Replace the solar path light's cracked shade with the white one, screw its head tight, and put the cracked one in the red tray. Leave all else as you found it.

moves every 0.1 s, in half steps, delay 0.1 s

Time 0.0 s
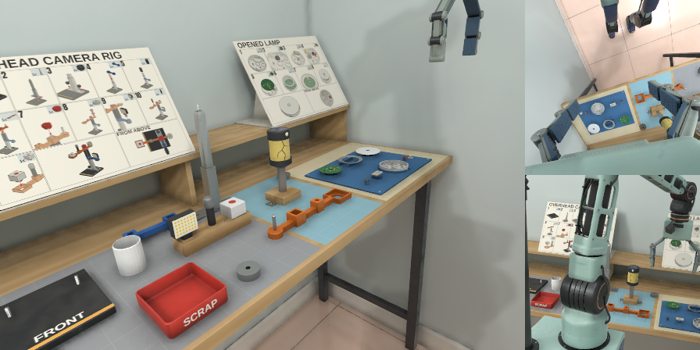C520 R594513427500600500423500436138e605417343

hold
B502502500
B506507500
B512513500
B517519500
B522525500
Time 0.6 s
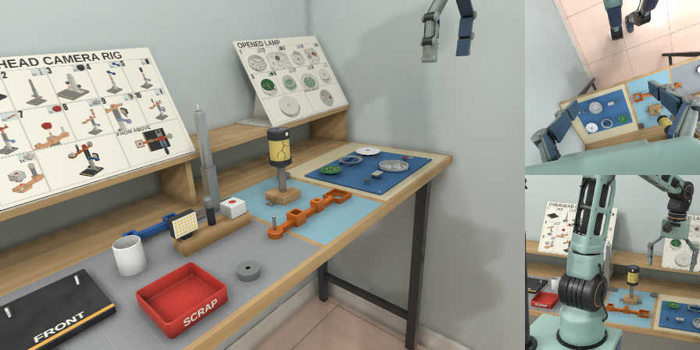C520 R588513427500600500423500436138e598417344

B526529500
B529532500
B531534500
B531534500
B530533500
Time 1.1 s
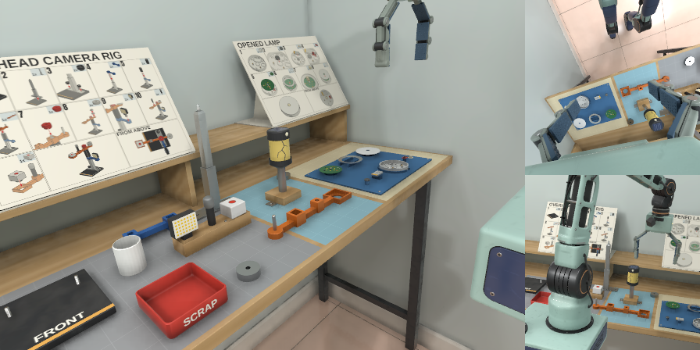C520 R567513428500600500423500436138e579417344

B528531500
B525528500
B521523500
B516518500
B510512500
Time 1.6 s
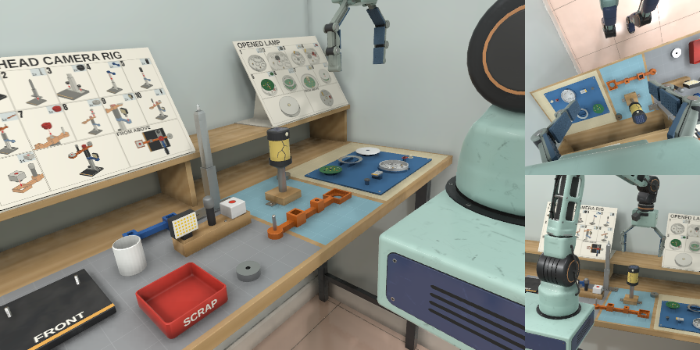C520 R545513429500600500423500436138e555417346

B504505500
hold
hold
hold
hold
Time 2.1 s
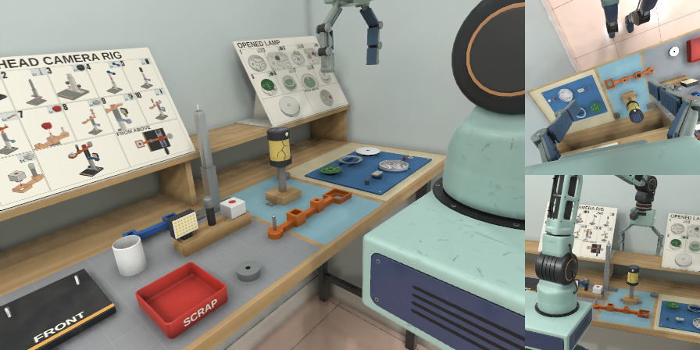C520 R543513429500600500423500436138e554417346

hold
R491504505500522500460
R482508513500546500460
R473512518500566500460
R468514521498580501460
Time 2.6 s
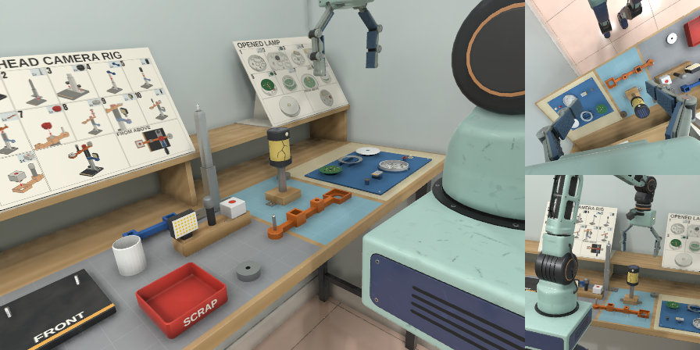C520 R541514431500600500410500456125e552418347

R466516522500584500460
R466516522500586500472
R464514521500588500500
R466514522500586500500
R465516523500586500500
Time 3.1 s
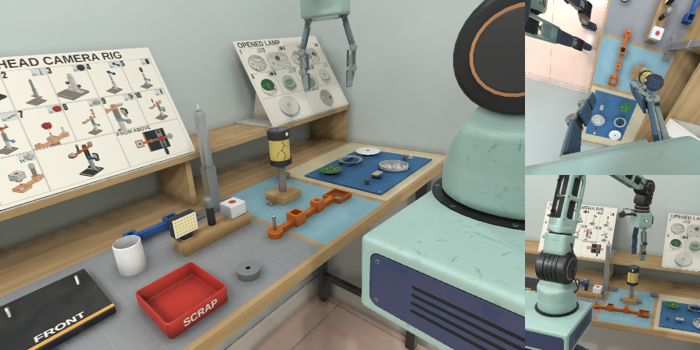C520 R531518437500600500406500534077e545420354

R466516522502588499500
R466516522502588499500
R466514522500586500500
R466516522500586500500
R466516522502586499500
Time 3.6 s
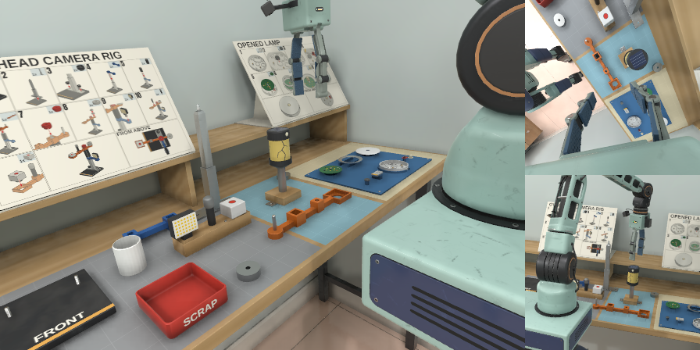C520 R521523444500600499469501595077e534426362

R466516522502586499500
R466514522501588502500
R467516524501586502500
R466516522502586499500e453530514
R466516522502588499500e450532513
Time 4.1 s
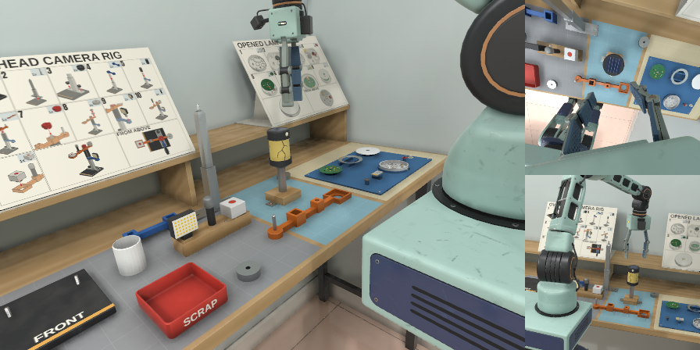C520 R512527450500600500548500588077e522433366

R465516523500586500500
R469522523500582500500
R470528520502576499500
R479532512502552499500
R491532505501524502500
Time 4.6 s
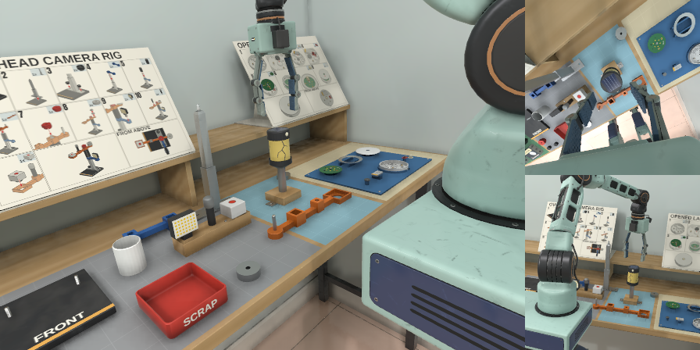C520 R504532455500600500592500539077e513441370

R499520503501508502500
R500506500
hold
hold
R502512503
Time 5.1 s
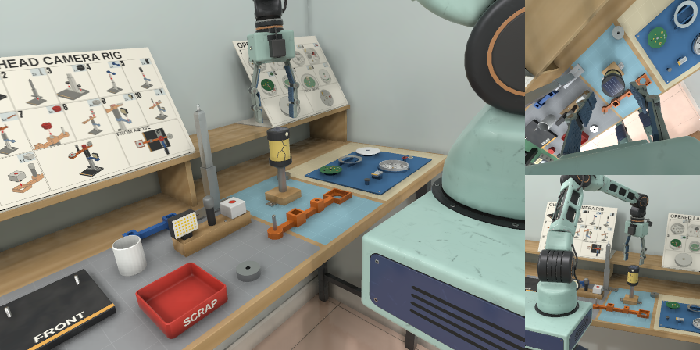C520 R503536455500600500595500533077e511443371

R500526504
R502536503
R501536502
R500530500
R500522500
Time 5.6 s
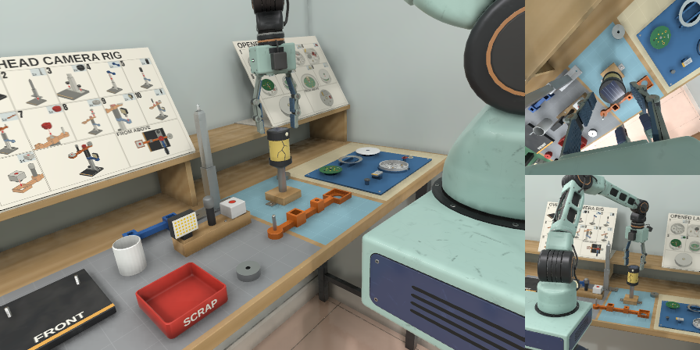C520 R504543456500600500594500533077e510445373

R500512500
hold
hold
R500500500500500500473
hold
hold
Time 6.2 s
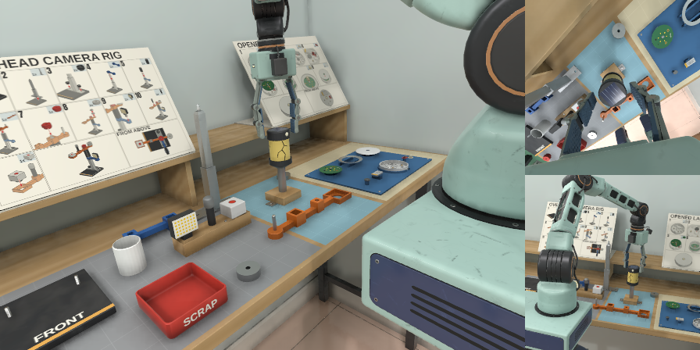C520 R504546456500600500594500533070e509446373

hold
hold
hold
R500500500500494500492
R500500500500466500500
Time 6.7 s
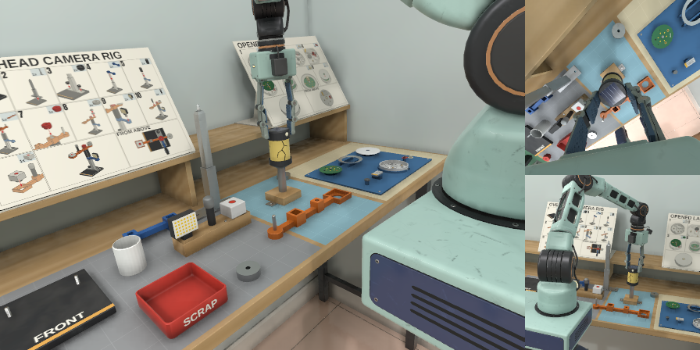C520 R504546456500600500594500533056e509446373

R500500500500432500500
R500500500500408500500
R499500498500394500500
R499500498500390500500
R499500498498390501500
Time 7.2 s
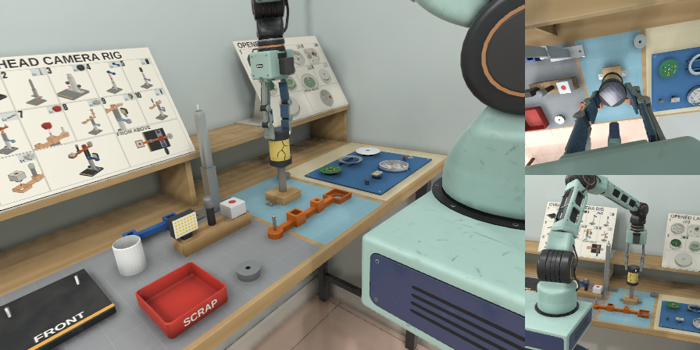C520 R504546456500600500547500588056e516443375

R499500498498390501500
R499500498498390501500
R499500498498388501500
R499500498498390501500
R499498498498390501500
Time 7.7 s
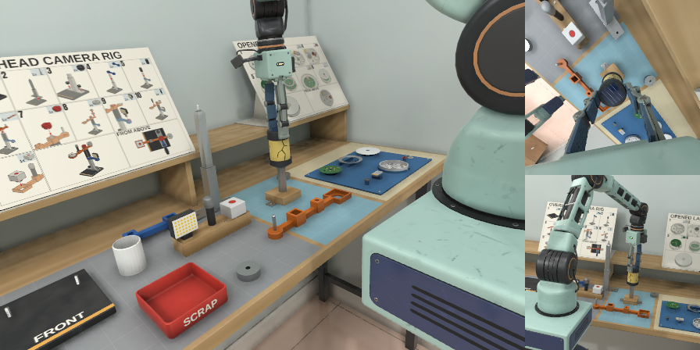C520 R504546456501600501447500585056e523440378

R499498498498390501500
R499498498498390501500
R498498497498388501500
R498498497498390501500
R498498497498390501500
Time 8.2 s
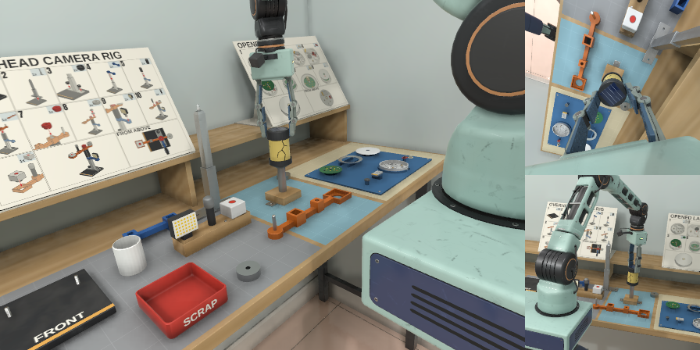C520 R504546456500600501400500497056e531438381

R498498497498390501500
R498498497498388501500
R498498497498390501500
R498498497498390501500
R498498497498390501500
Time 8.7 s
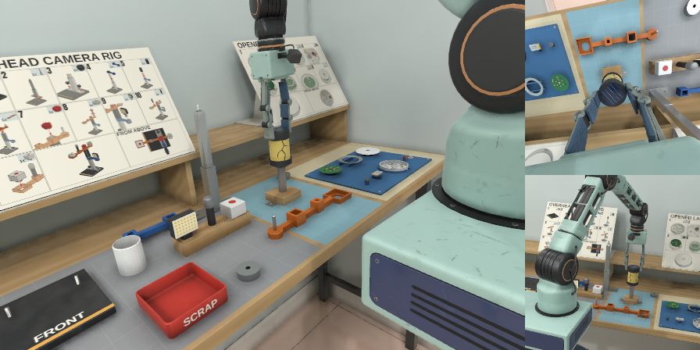C520 R504546456500600501444501417056e536438383

R498498497498390501500
R496498498498390501500
R496498498498390501500
R496498498498390501500
R496498498498390501500
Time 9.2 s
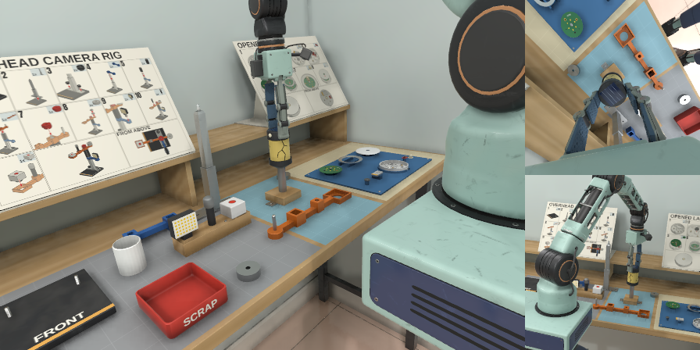C520 R504546456500600501552500414056e545439387

R496498498498388501500
R496498498498390501500
R496498498498390501500
R496498498498392501500
R496498498498402501500
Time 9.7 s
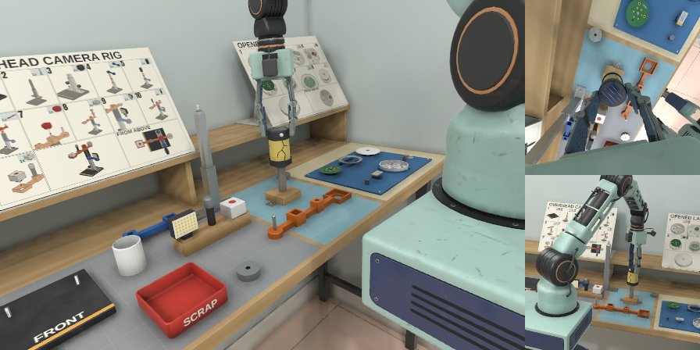C520 R504546456500600501600500491056e550440390

R496498498498418501500
R496498498498452501500
R496498498498484501500
hold
hold
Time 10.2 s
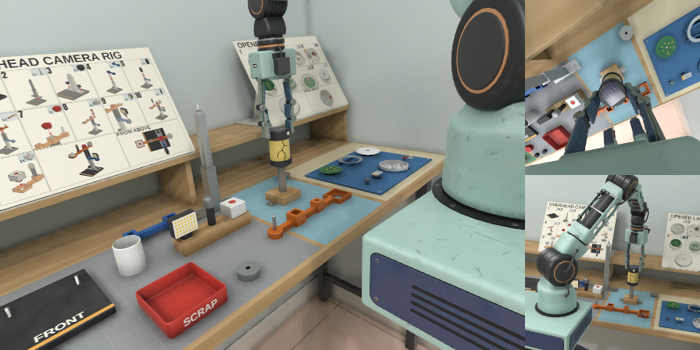C520 R504546456500600500587500549056e554442392

R496498498500500500512
hold
R497498499498502501500
hold
R502502499500506500500
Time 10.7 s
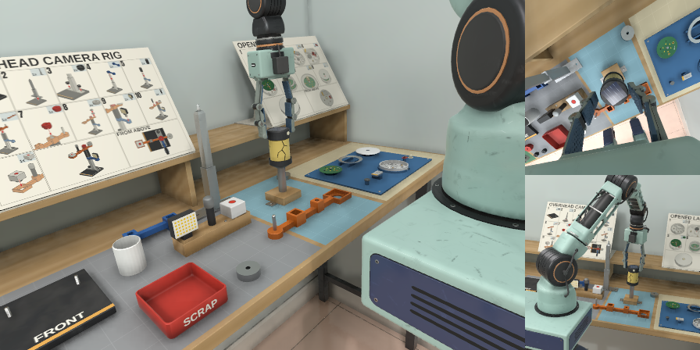C520 R503545456500600500587500549068e554442392

R502502499500534500500
R500500500500568500500
R500500500500592500500
R500500500500606500500
R500500500499608498500
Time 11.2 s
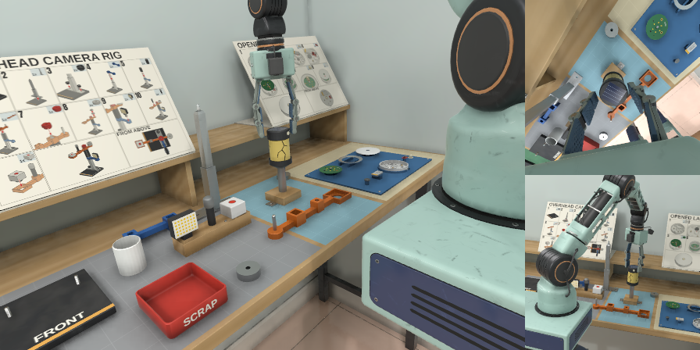C520 R504545456500600500600500496068e550440390

R500500500499610498500
R500500500499612498500
R500500500500610500500
R501500502502610499500
R500502500499612498500
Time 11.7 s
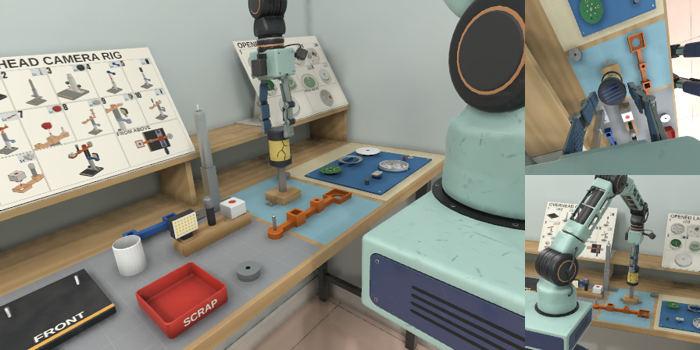C520 R504545456499600500547500412068e543438386

R500500500499610498500
R500500500499610498500
R500500500500610500500
R500500500500610500500
R502500499499610498500
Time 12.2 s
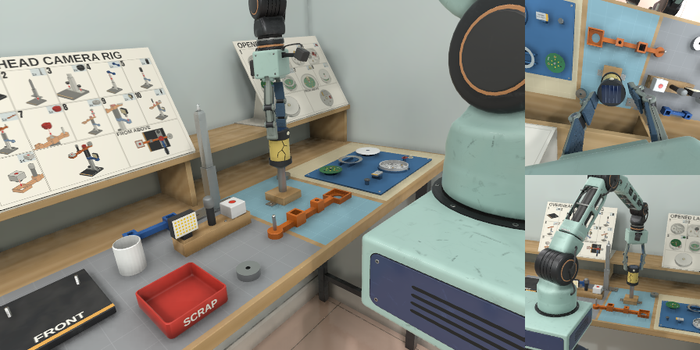C520 R504545456500600500448500415068e536438383

R500500500499610498500
R500500500502610499500
R500500500502612499500
R500500500500610500500
R500502500500610500500
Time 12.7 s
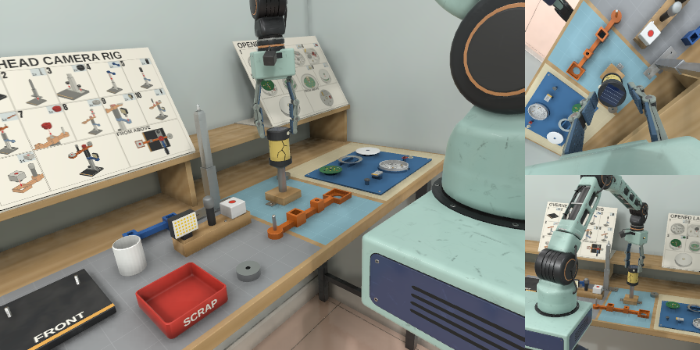C520 R504545456500600500400500503068e529438380

R500502500499610498500
R500500500499610498500
R500500500500610500500
R500500500500610500500
R500500500500610500500
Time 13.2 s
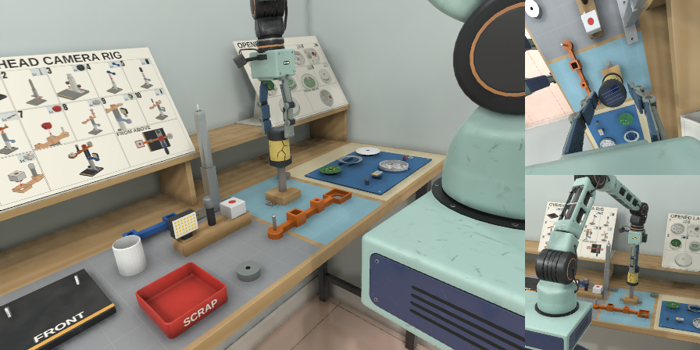C520 R504546456500600500452500588068e522440378

R500500500500610500500
R502502499499610498500
R501500502501610497500
R501500502501610497500
R500500500500608500500
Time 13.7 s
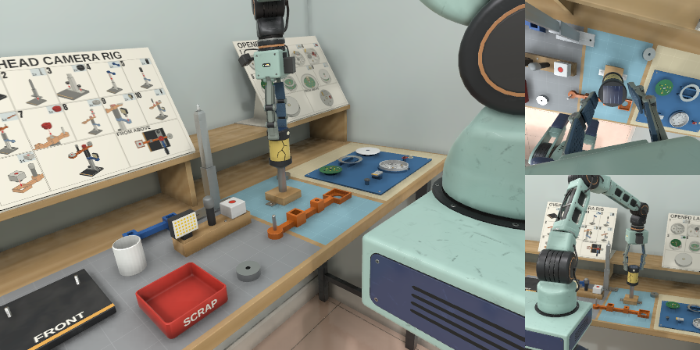C520 R504546456500600500551500586068e514443375

R500500500500598500500e469516490
R500502500500582500500
R500500500500548500500
R500500500500516500500
hold
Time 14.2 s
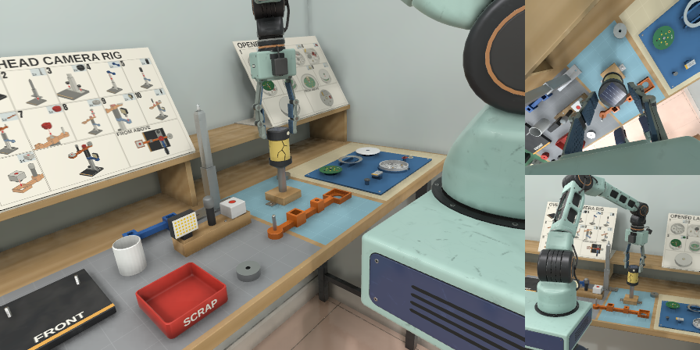C520 R504546456499600500595501532068e509446374

hold
R500500500500498500481
hold
hold
hold
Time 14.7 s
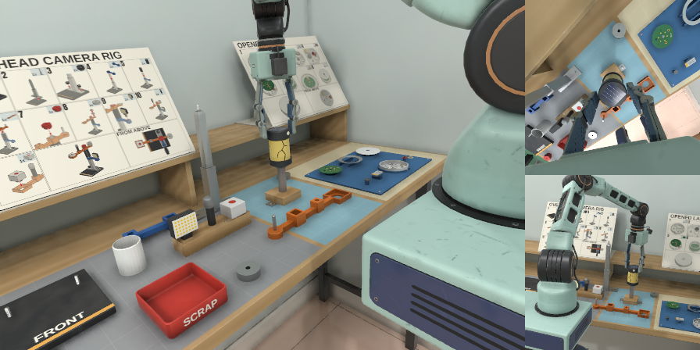C520 R504546456500600500594500533057e509446374

hold
hold
R500500500500494500492
R500500500500466500500
R500500500500434500500
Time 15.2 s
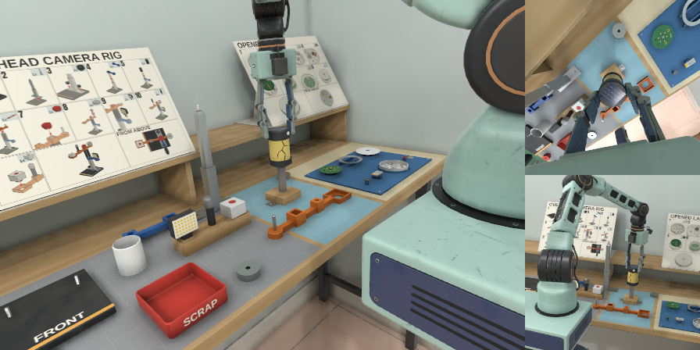C520 R504546456500600500593500537056e510445374

R500500500500410500500
R500500500500396500500
R500500500500390500500
R499500498500390500500
R499500498501390502500
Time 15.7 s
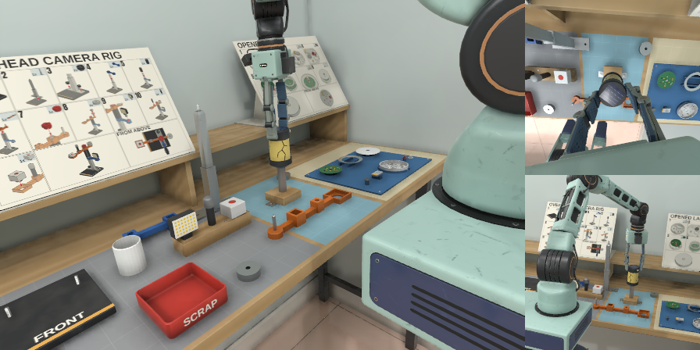C520 R504546456500600500537500593056e516443376

R499500498499388503500
R499500498498388501500
R499500498498390501500
R499500498498390501500
R499500498498390501500
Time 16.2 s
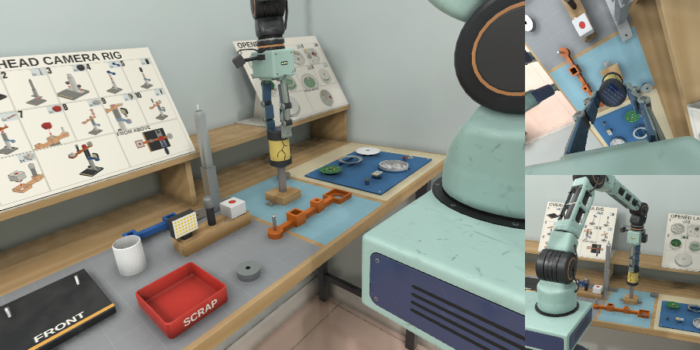C520 R504546456500600500431500572056e525439379

R499500498498390501500
R499500498498390501500
R499500498498390501500
R499500498498390501500
R500500500498390501500
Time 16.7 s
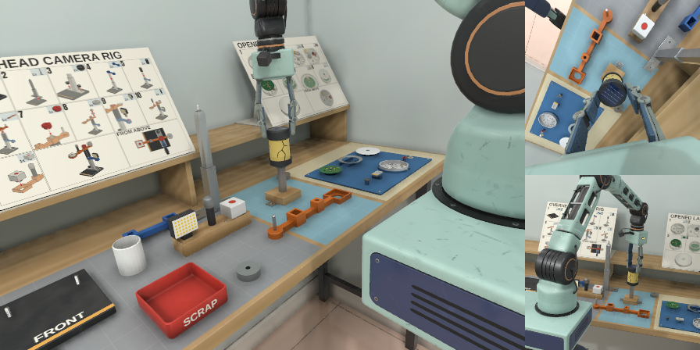C520 R504545456500600501401501487056e531438381

R502500499498390501500
R502500499498390501500
R502500499498390501500
R500500500498390501500
R500500500498390501500
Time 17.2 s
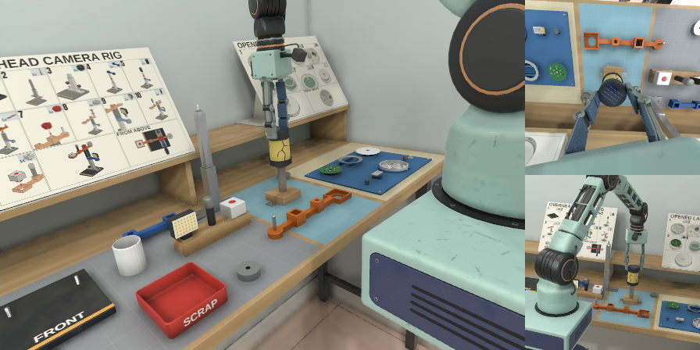C520 R504545456501600501471501404056e539438384

R500500500498388501500
R502500499498390501500
R502500499498390501500
R500500500498388501500
R500498500498388501500
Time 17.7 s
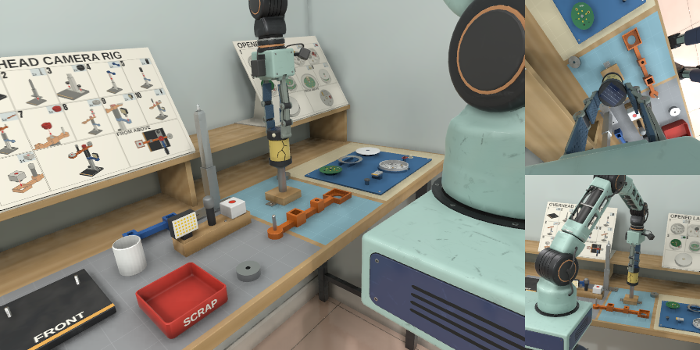C520 R504545456500600501568500427056e546439388

R500498500498390501500
R500498500500392500500
R500498500500392500500
R500498500500400500500
R500498500501418502500
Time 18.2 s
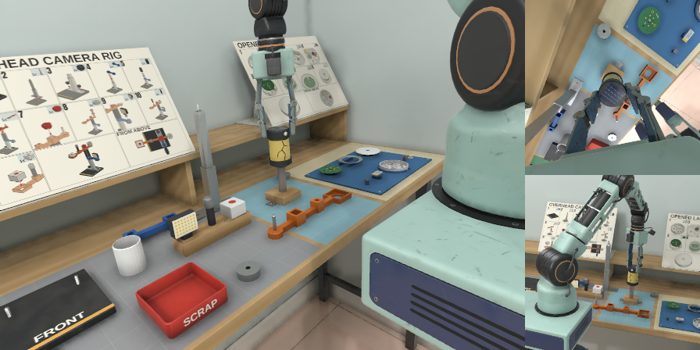C520 R504545456500600500599500511056e552441391

R500498500501452502500
R500498500500484500500
hold
hold
R500498500500500500512
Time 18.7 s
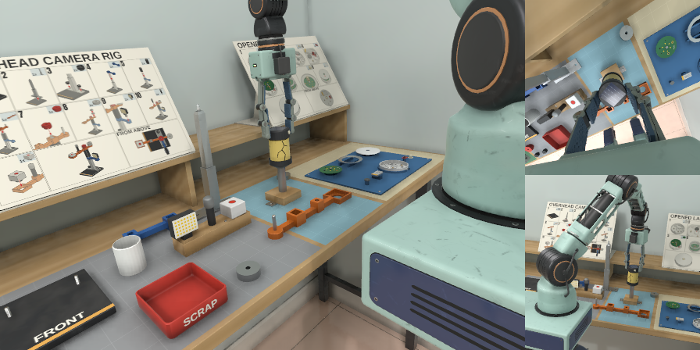C520 R504545456500600500587500549056e554442392

hold
hold
hold
R500502500500506500500
R502502499500534500500
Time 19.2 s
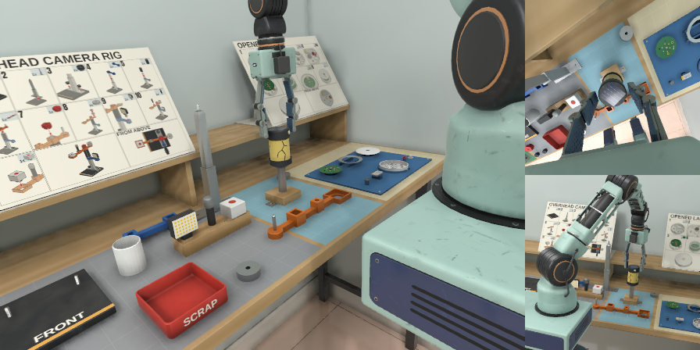C520 R504545456500600500588500548068e554442392

R500500500500566500500
R500500500500592500500
R500500500500604500500
R499500498500610500500
R500500500499610498500
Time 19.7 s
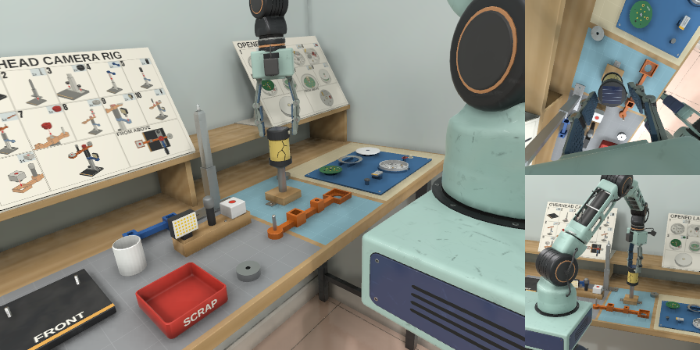C520 R504545456500600500597500476068e550440390

R500500500499612498500
R500500500500612500500
R500500500500610500500
R500500500499610498500
R500500500499610498500
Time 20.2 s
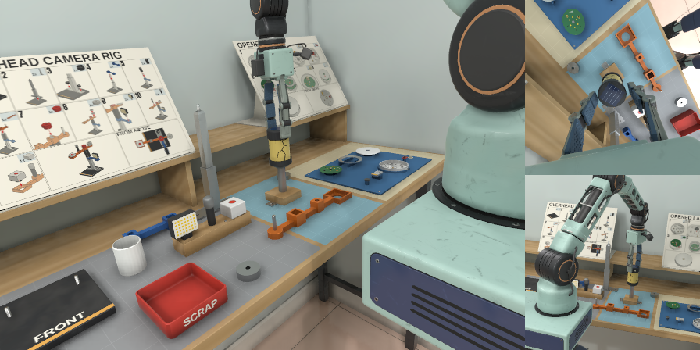C520 R504545456499600500528500404068e543438386

R499500498499610498500
R500500500500610500500
R500500500500610500500
R500500500499610498500
R500500500499610498500
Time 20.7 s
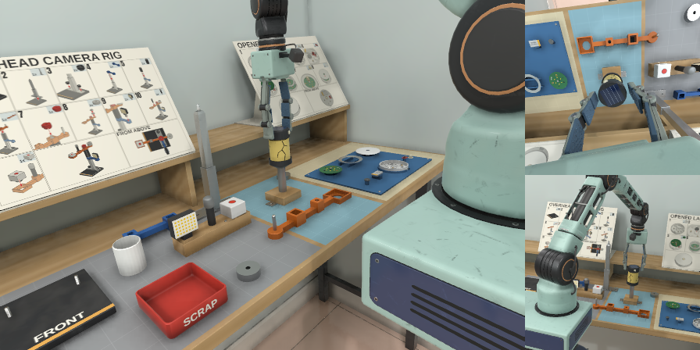C520 R504545456499600500431499427068e536438383

R500500500499612498500
R500500500502610499500
R500500500502610499500
R499500498500610500500
R500500500499610498500
